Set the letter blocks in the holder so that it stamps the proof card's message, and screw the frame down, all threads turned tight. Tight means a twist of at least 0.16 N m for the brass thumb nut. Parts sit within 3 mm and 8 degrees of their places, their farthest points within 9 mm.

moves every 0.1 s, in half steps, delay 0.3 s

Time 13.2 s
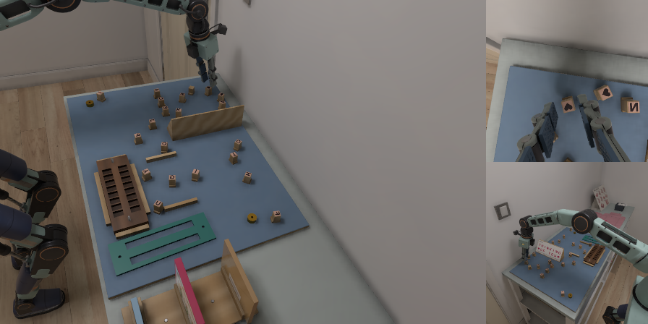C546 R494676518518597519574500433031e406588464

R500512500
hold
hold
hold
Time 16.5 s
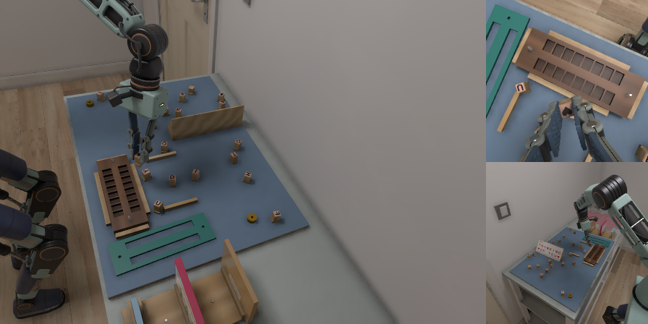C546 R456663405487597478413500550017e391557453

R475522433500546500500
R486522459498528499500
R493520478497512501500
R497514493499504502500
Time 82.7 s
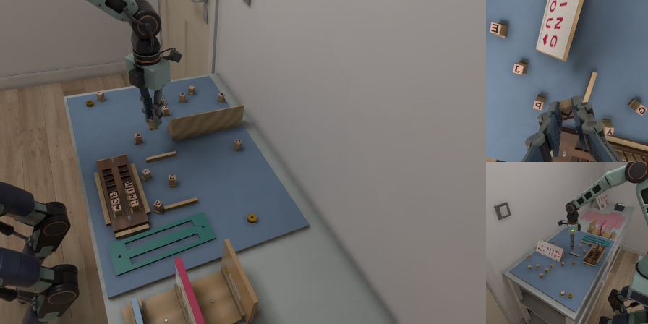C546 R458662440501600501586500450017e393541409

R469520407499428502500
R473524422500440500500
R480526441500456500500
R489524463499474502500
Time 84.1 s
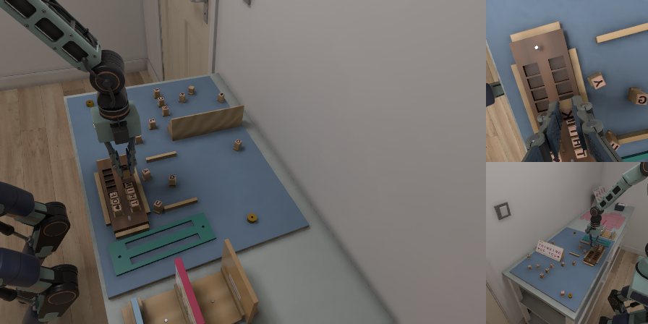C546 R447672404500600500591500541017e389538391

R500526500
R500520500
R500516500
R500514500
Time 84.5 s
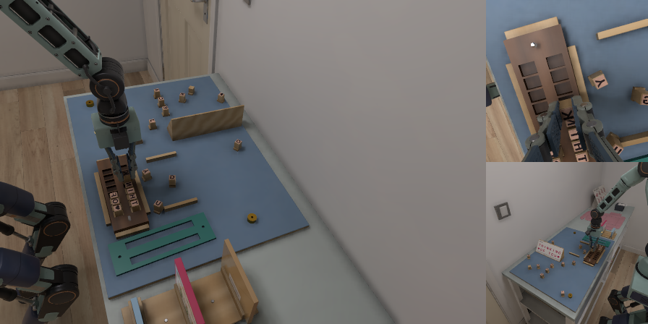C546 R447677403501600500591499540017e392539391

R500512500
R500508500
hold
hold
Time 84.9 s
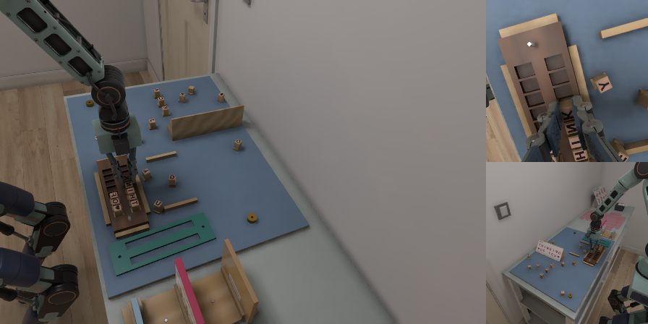C546 R447681403501600500591499541017e395541391

R500502500500500500510
R500502500500500500508
hold
hold
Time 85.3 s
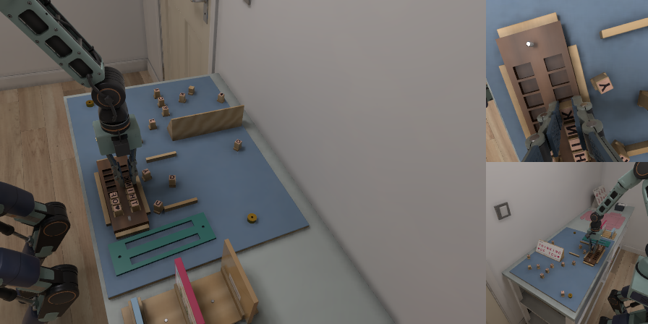C546 R447682403501600500591499541017e395541391

R500494500
R500482500
R495474511500502500500
R485472533500508500500
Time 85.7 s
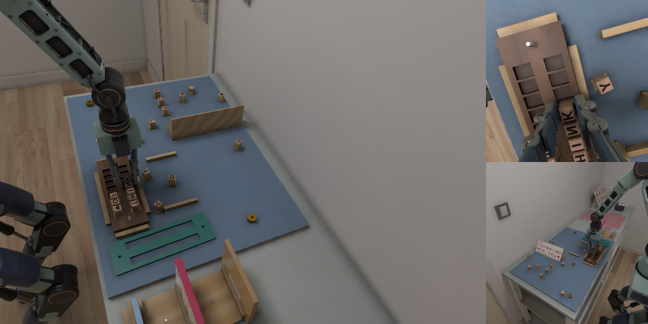C546 R447682403501600500591499541025e395541391

R473478559500514500506
R464484579500520500500
R459492593500524500500
R455496600500526500500
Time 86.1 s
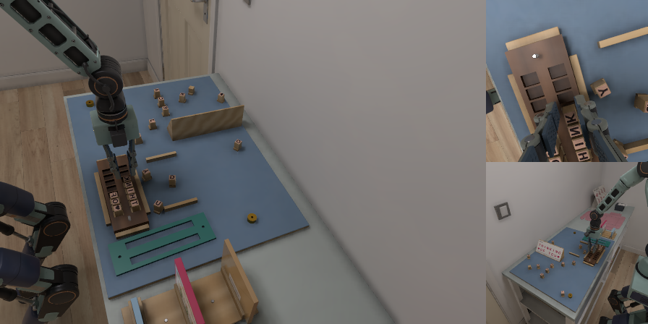C546 R445676408501600500593499537025e391539392

R454496604502526501500
R454496604502528501500
R453498601502528501500
R452500603502528501500
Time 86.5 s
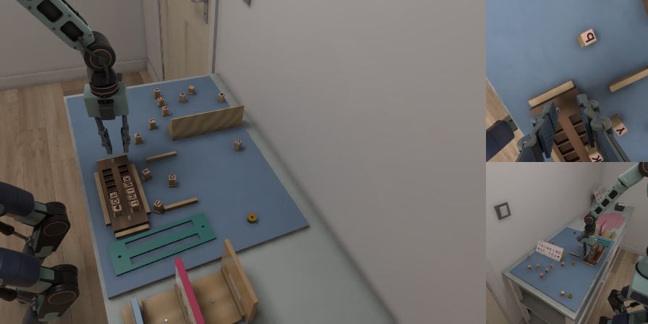C546 R435675429501600499598499519031e386537401

R452500603500528500500
R454500604500528500500
R455502602502528501500
R452502603502528501500
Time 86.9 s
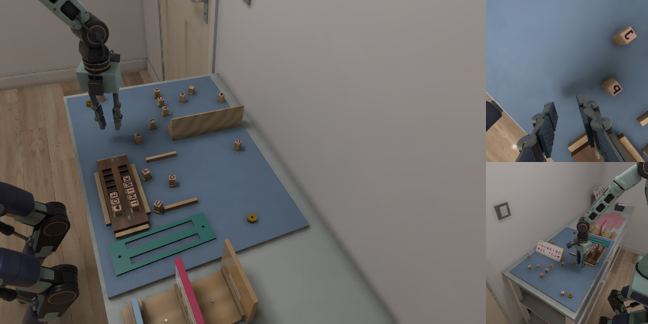C546 R425674452501600500600499498031e383537411

R451502605502528501500
R453504601502528501500
R459506593503524499500
R466506576503520499500
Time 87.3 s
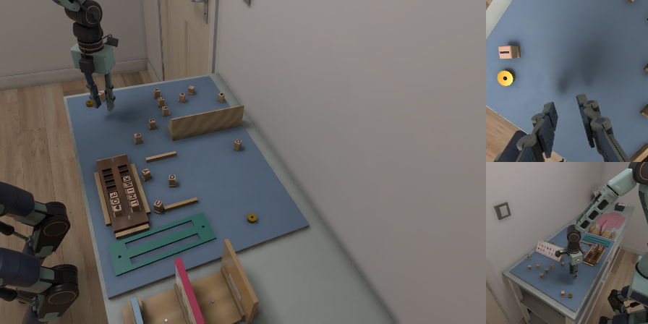C546 R414674475501600499597499477031e381540423

R475506555502514501500
R485510536502508501500
R492510519
R497504508
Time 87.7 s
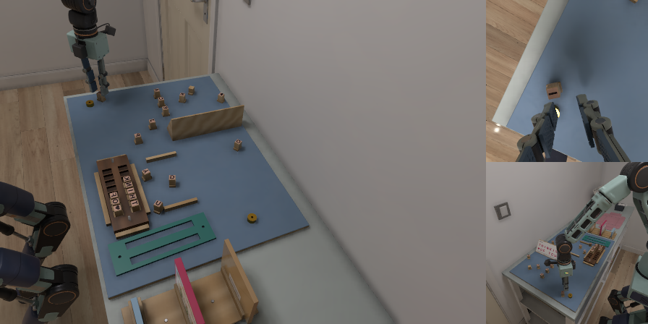C546 R405675493500600500592500461031e379544435

hold
R500500500500500500500
hold
hold
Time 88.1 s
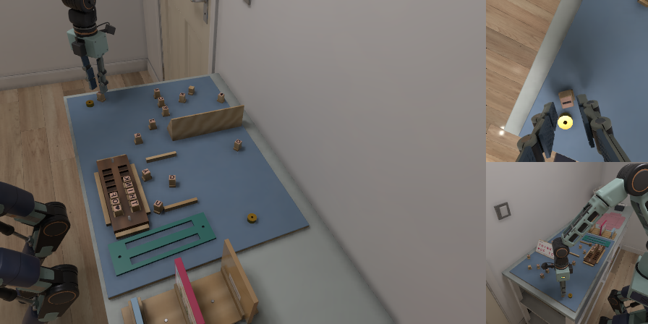C546 R404677497500600500591500459031e379546439

R499520497500502500500
R499538497500504500500
R500538500
R500524500500500500480
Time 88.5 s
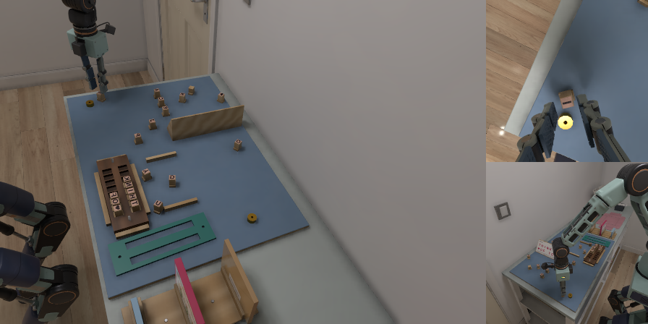C546 R404677497500600500591500458031e379546439

R500510500
hold
hold
R500500500
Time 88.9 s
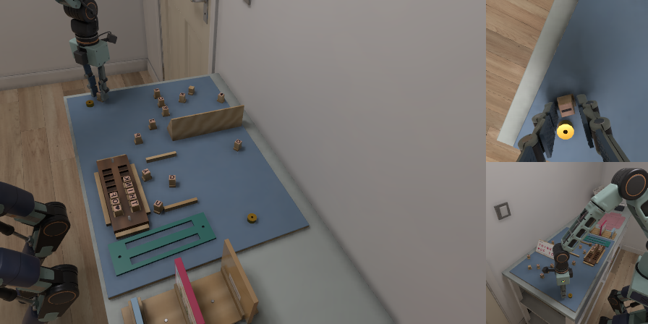C546 R403684497500600500590500457025e381549442

hold
R500498500501500498493
R500490500500502500504
R502478497500504500500
R511468481500512500500
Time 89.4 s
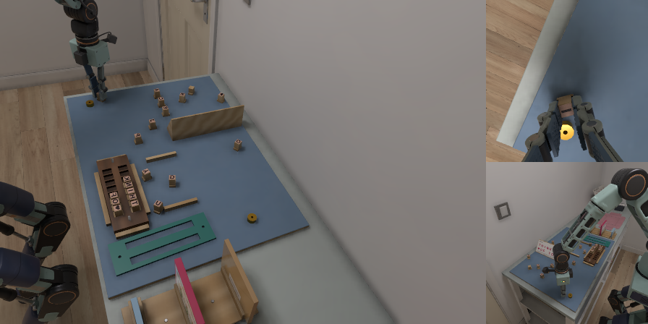C546 R403684497500600500590500457017e381549442

R518464459500526500500
R528468437500544500500
R538476419500556500500
R541482410499566502500
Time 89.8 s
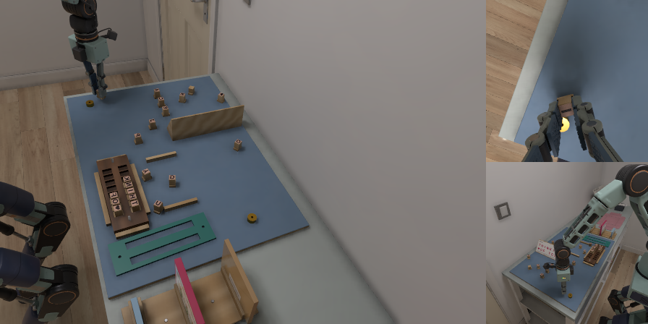C546 R405679494500600500587500451017e379547439

R544486402499572502500
R544490402498574499500
R545492400498574499500
R545492400498576499500
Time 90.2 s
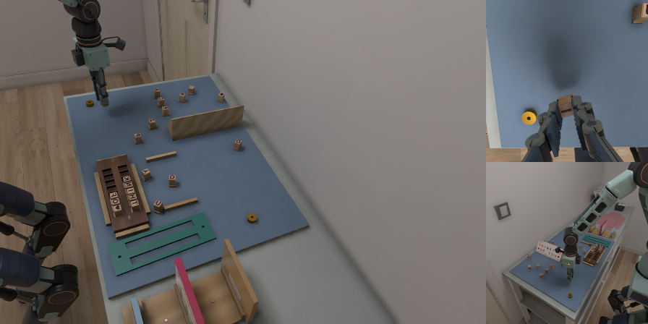C546 R413674476500600500557501418017e377540429

R544492402497574501500
R544494402497574501500
R546494403498574499500
R546496403498574499500
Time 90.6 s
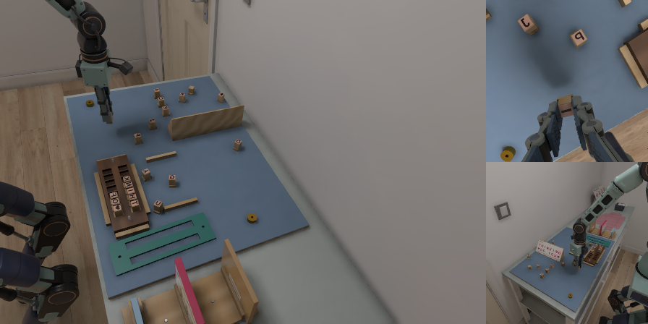C546 R424672454500600500503500400017e376537421

R544496402498574499500
R544498402498574499500
R543498408498568499500
R536502421498556499500
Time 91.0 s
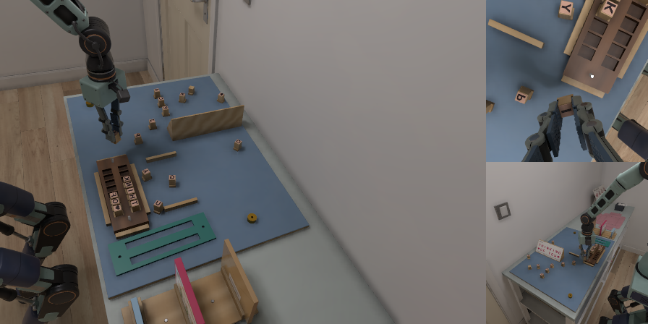C546 R434671432500600500448500415017e377536415

R531504436498544499500
R522506457498530499500
R511508476500516500500
R505506489
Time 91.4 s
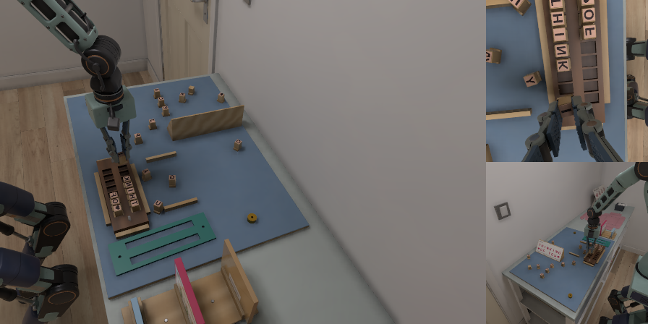C546 R442671413500600500414500449017e382537412

R502504497
R500502500498500499500
hold
hold
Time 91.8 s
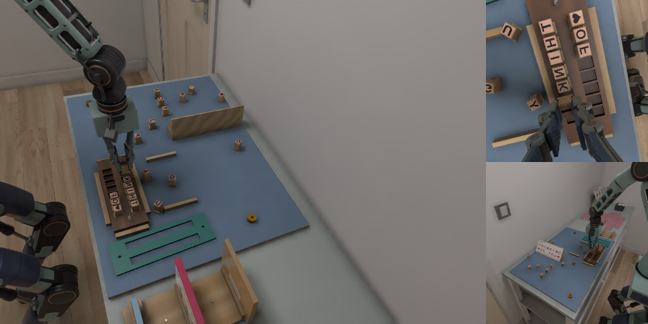C546 R445672408500600500409500459017e385538412

hold
R500514500502500501500
R498526499504502501500
R498530499
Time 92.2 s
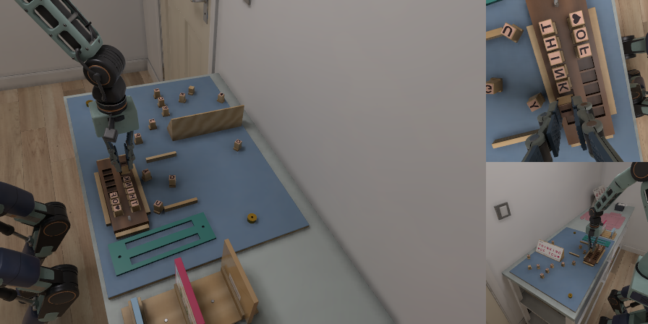C546 R445672408500600500409500459017e385538412

R498526499
R500522500
R500516500
R500514500
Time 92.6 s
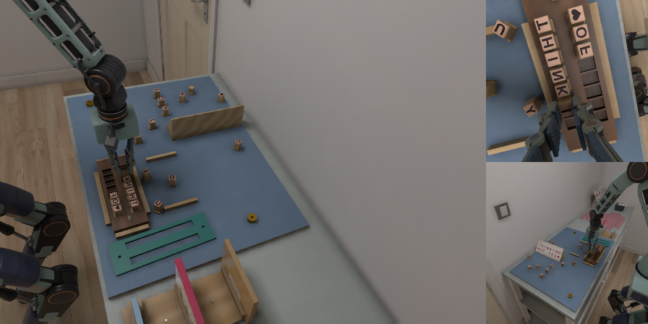C546 R445677408500600502409501460017e388540412

R500512500
R500508500
hold
hold
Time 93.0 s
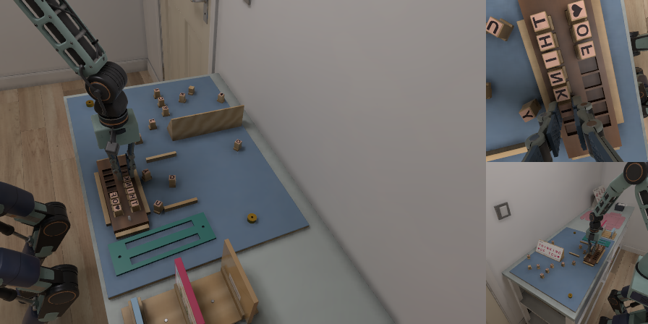C546 R445681408500600502409501460017e391541413

R500504500500500500510
R500502500500500500508
hold
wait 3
R500494500
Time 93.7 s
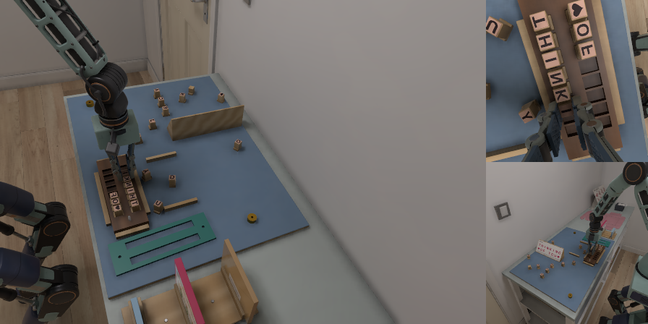C546 R445682408500600501409501460019e392542413

R500482500
R502464504500496500500
R503450509500492500500
R509448533500478500506
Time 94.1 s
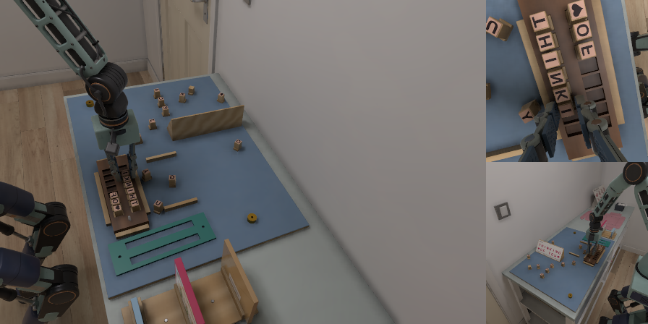C546 R445681408500600501409501460025e392542413

R517456567500454500500
R527468593499434502500
R530480602499424502500
R531488605500418500500
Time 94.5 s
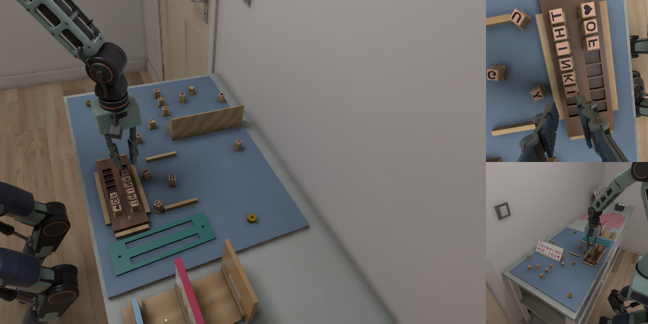C546 R446670413500600502415501448031e385538412

R529490607500416500500
R528492606500418500500
R531494605502418501500
R530496602503420499500
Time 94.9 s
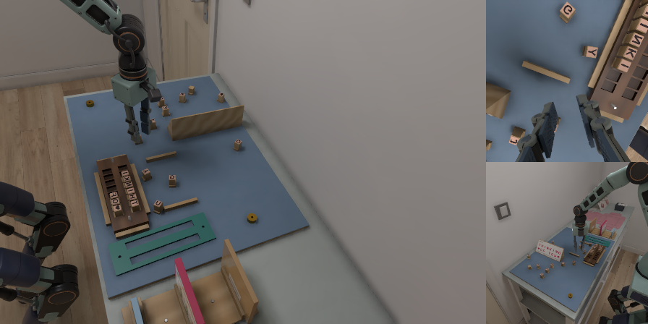C546 R452666436499600500458500409031e387540417

R530496602503420499500
R529498604501418498500
R529500604501420498500
R529502607503418499500
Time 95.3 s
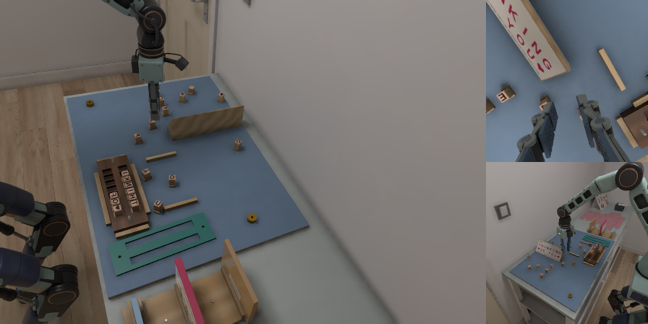C546 R459665459499600500519500402031e393546423

R529506604503418499500
R529512604501420498500
R529518607501422498500
R525530592503434499500
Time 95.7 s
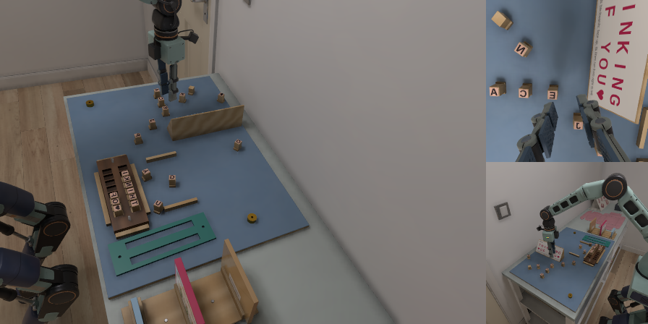C546 R465665482499600499573500432031e402556431

R520544564503454499500
R511546537501474498500
R505536518501490498500
R504522505501498498500
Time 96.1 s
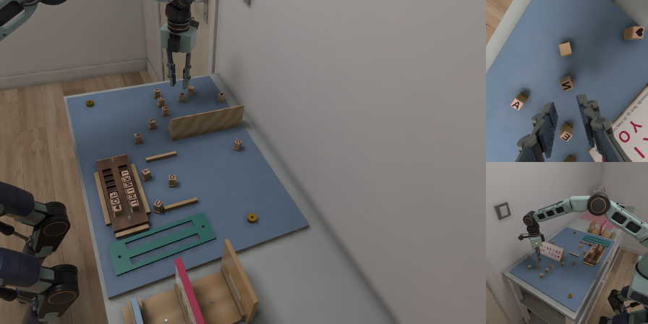C546 R470670502499600499598501479031e410574442

R503508499
hold
hold
hold
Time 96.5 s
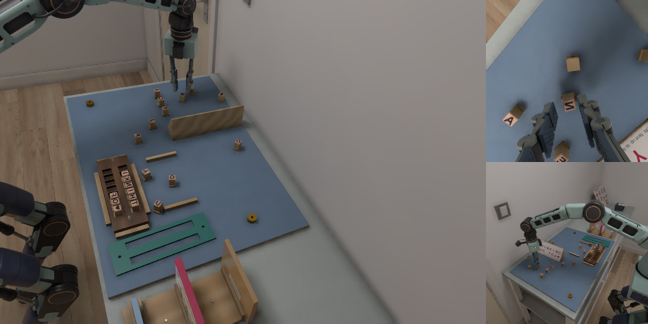C546 R472677506500600499599500487031e413582446

R502520497
R502538497500502500500
R502538497
R500524500
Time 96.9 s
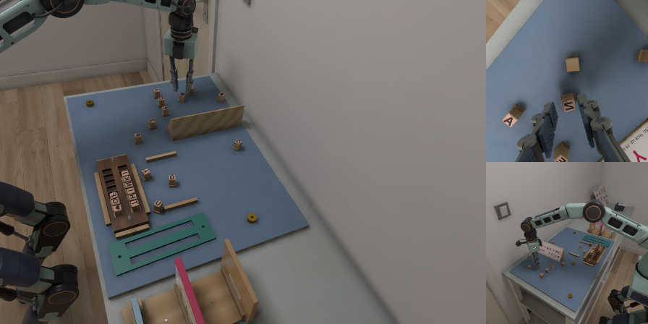C546 R472677506500600500599500487031e413582446

R500512500
hold
hold
R500500500500500500480
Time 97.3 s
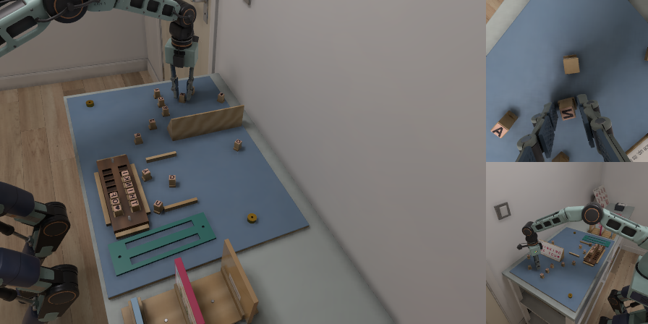C546 R472684505500600500599500486031e414585446

hold
hold
hold
hold
hold
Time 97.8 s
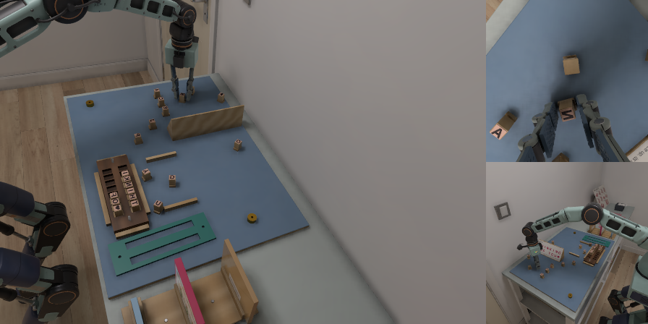C546 R472684505500600500599500486025e414585446

R500498500500500500493
R498488499500500500504
R499476494
R493466478500498500500
R487464458500494500500
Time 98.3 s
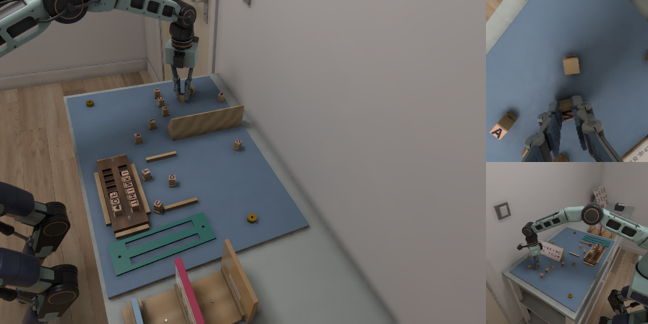C546 R472684505500600500599500486017e414585446

R480466433502488501500
R473472414501486503500
R469478402499484502500e474422442
R464482399499482502500
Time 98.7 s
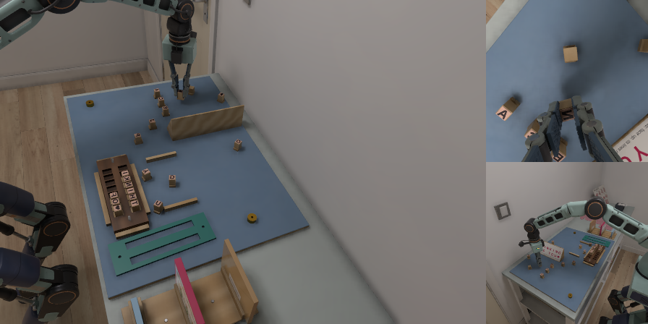C546 R471678501501600500599499488017e412577442

R464484396499480502500
R466484393499480502500
R467486396499482502500
R466490397499482502500
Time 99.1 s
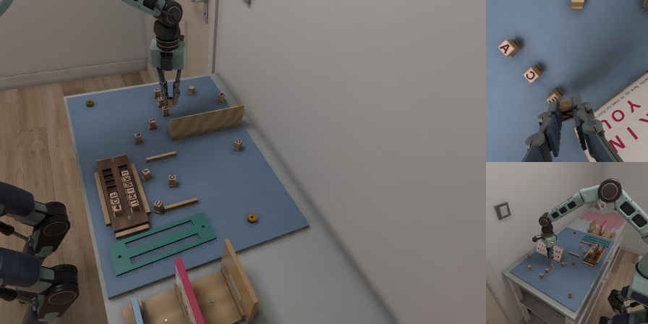C546 R464673481501600501600499500017e407559429

R466490397499480502500
R467490396499480502500
R467492396499480502500
R465494394499480502500
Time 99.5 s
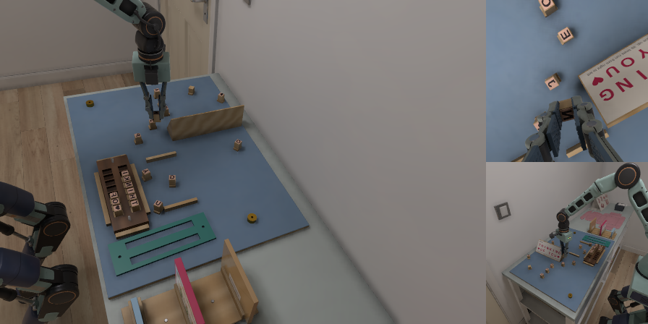C546 R457670457501600501599499515017e400547414

R466496397499482502500
R468500401499484502500
R474508417499486502500
R479514435497488501500
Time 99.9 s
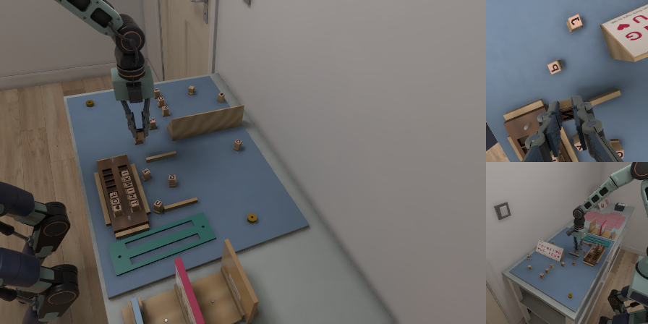C546 R449668434501600501595499530017e391539402

R487518462
R495520482
R499516494499498502500
R500506500
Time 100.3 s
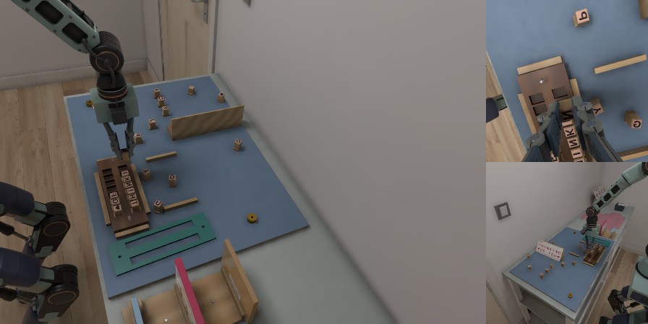C546 R443669415500600501591500541017e385536395

hold
R500500500
hold
hold
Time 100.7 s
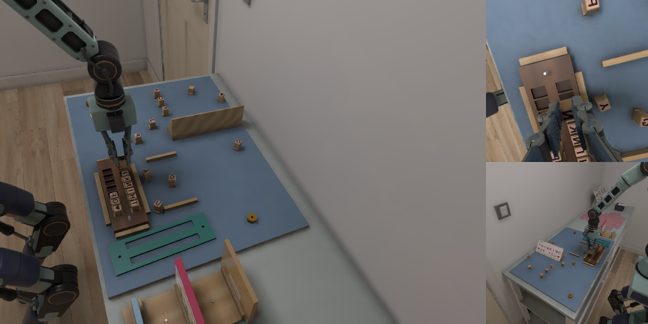C546 R443672413500600500591500542017e387537394

R500514500498502499500
R499526502497504498500
R499530502497502498500
R500526500
R501520498
R500516500
